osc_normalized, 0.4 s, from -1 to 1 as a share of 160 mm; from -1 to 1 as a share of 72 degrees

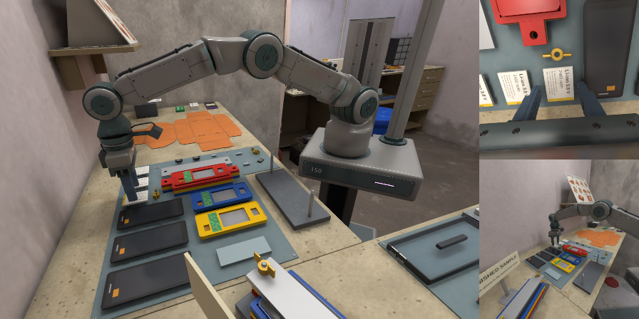R 588 -441 39, 0 0 -100, 69 72 0, 54. Base. Camera 879 37 371, -77 -43 -47, -47 88 -4

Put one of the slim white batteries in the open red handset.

[0.006, -0.002, -0.093, 0.000, 0.000, 0.000, 0.02, 0.000, 0.000, 0.000]
